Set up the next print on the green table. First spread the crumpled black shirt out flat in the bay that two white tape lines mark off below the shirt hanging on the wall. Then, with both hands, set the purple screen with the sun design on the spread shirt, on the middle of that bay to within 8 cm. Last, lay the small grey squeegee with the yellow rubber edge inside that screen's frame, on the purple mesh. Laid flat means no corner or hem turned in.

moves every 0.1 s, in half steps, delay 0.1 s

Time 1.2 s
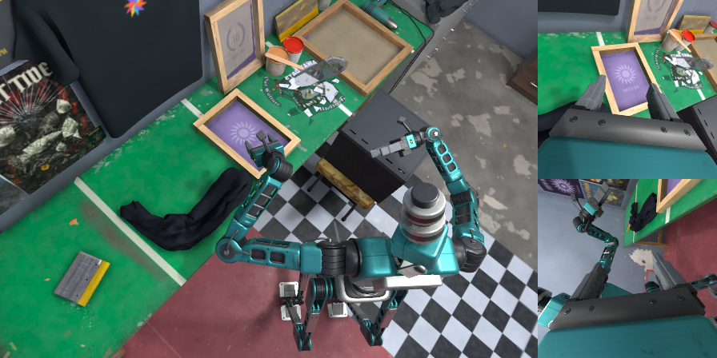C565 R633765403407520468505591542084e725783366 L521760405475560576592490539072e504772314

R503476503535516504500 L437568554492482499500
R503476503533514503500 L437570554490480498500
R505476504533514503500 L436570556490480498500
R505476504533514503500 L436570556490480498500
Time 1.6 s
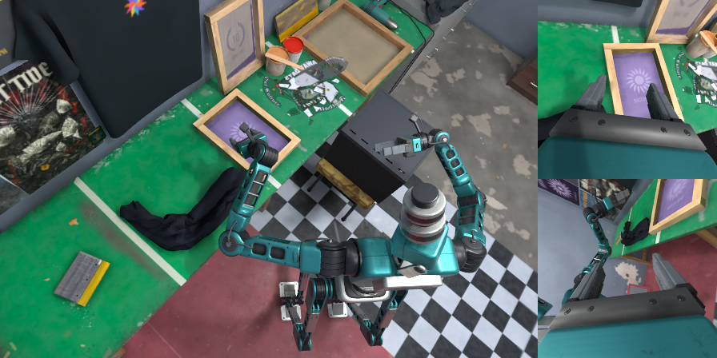C565 R634760404404524486510577563084e730781364 L507775417466566567585492552072e506775319

R505474504533516503500 L437568554490480498500
R505474504533516503500 L438570555489480500500
R505474504533514503500 L437570554492480499500
R505474504533514503500 L438570555492482499500e528500557
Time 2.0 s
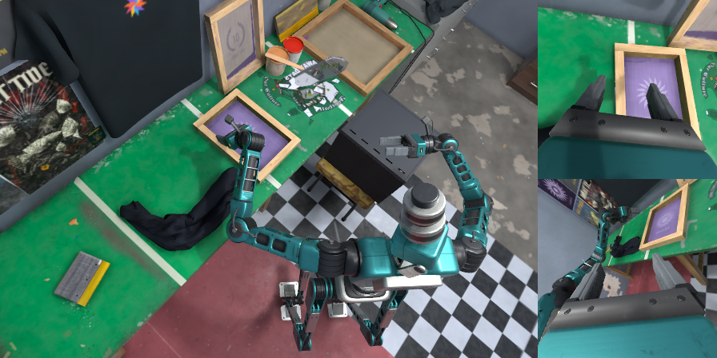C565 R635754404403524504517558580084e735779361 L493791430458572555576496565072e512780330

R505474504533514503500 L438568555490482498500e525478560
R505474504532514502500 L439566553490482498500e527464565
R505474504532514502500 L452548538494484500500e527470555
R506472502532514502500 L474520515e513486525
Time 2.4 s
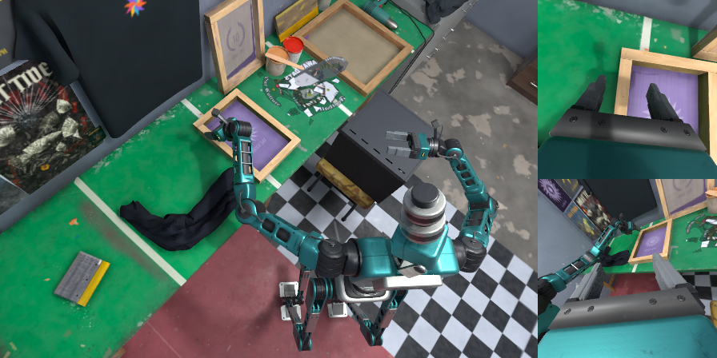C565 R636748406404519522527533590084e739778358 L480807442452577542566500575072e520775348

R506472502533516503500
R506470502533516505500
R507472503533514505500
R507472503533514503500
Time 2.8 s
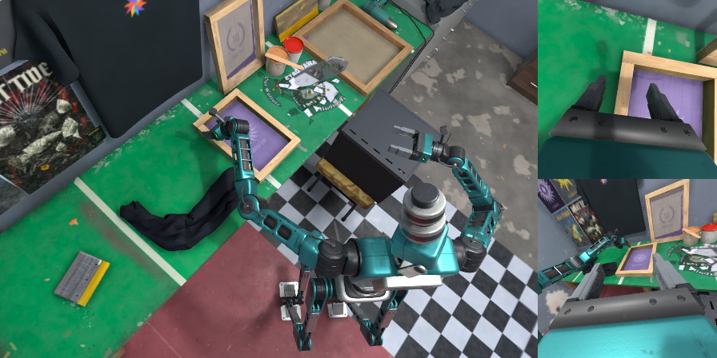C565 R637742406407510535537513592084e741777356 L479807443451577542565500576072e520775348

R504478502525512502500
R502490501
R500498500502500501500
hold
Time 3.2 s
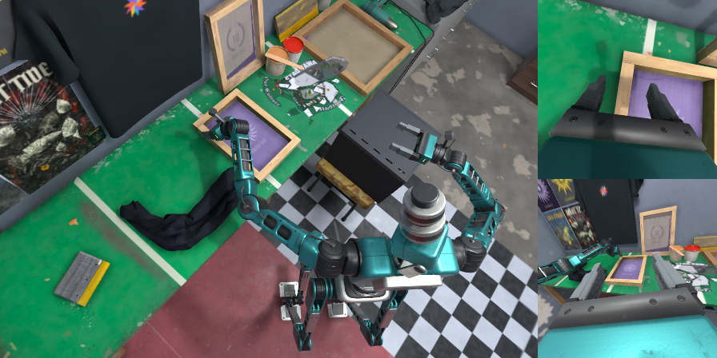C565 R638738406409503542542500591084e742777355 L479807443451577542565500576072e520775348

R500500500500500500500
L496520505e501498503
L488558512e511500511
L486576514e519506517
